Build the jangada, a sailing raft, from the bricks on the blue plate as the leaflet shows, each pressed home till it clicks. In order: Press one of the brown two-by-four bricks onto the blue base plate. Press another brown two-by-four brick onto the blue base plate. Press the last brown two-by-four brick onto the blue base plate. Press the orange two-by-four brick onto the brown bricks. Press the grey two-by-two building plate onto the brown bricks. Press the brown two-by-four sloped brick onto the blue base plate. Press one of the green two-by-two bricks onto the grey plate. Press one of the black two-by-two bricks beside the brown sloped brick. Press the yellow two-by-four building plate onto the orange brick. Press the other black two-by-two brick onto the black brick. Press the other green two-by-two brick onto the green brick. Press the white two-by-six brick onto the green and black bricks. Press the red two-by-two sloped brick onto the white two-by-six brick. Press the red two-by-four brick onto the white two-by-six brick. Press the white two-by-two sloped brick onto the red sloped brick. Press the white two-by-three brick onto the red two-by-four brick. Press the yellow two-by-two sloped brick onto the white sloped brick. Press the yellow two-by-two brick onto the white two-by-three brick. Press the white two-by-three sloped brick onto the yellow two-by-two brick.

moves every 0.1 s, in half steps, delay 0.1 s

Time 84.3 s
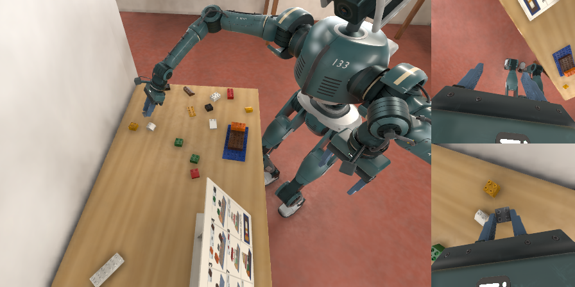C552 R431695440457585469442500581030e501612505 L580630323500600500446500584083e647604304

R618504433502456499500e508508523
R619504435499456498500e508508516
R619504435499456498500e502504506
R619504435500456500500e495500491
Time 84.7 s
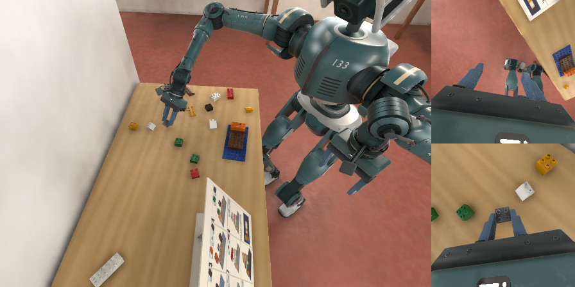C552 R454695428468585459421500562030e503613509 L580630323500600500446500584083e647604304

R617504435500456500500e492500484
R614506439500456500500e489502474
R602510447502462499500e487502469
R584512455500470500500e489504468
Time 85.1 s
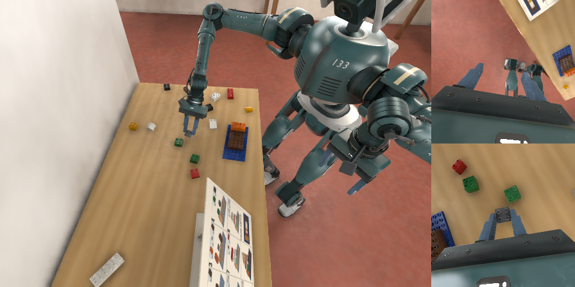C552 R479696414483585450405500532030e501613506 L580630323500600500446500584083e647604304

R559516469499478498500
R529520486
R509518495500496500500
hold
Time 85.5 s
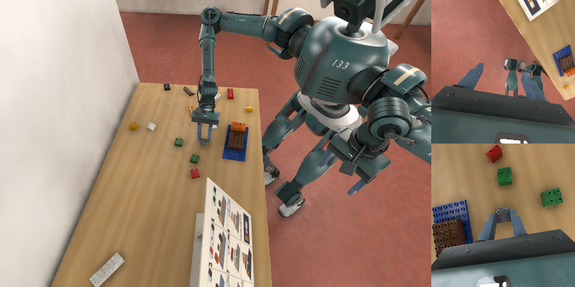C552 R492699407491585448401500517030e499615500 L580630323500600500446500584083e647604304

R500502500500500500500
hold
hold
R498502501
R498506501
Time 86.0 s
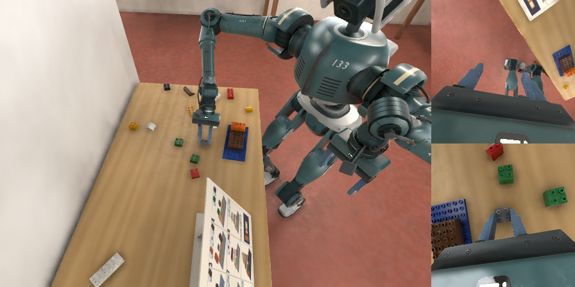C552 R492701406492585448401500516030e499615499 L580630323500600500446500584083e647604304

R500510500
R500512500
R500512500
R500512500
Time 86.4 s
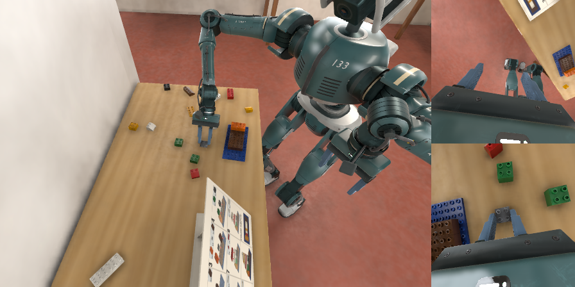C552 R492703406492585448401500516030e499617499 L580630323500600500446500584083e647604304

R500500500
hold
hold
hold
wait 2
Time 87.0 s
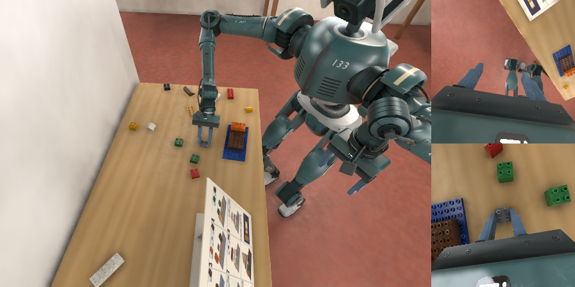C552 R492703406492585448401500516030e499617499 L580630323500600500446500584083e647604304

R500500500500500500515
hold
hold
hold
R500498500
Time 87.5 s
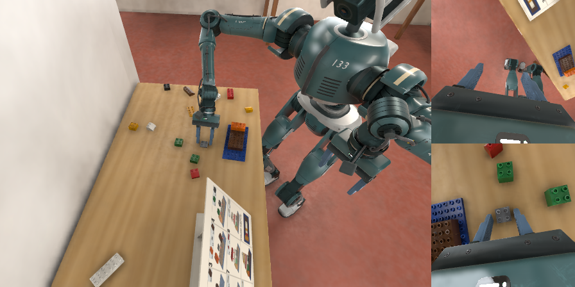C552 R492703406492585448401500516045e499617499 L580630323500600500446500584083e647604304

R500486500
R498474501502500499500
R498462501510500499500
R502458499522500496500
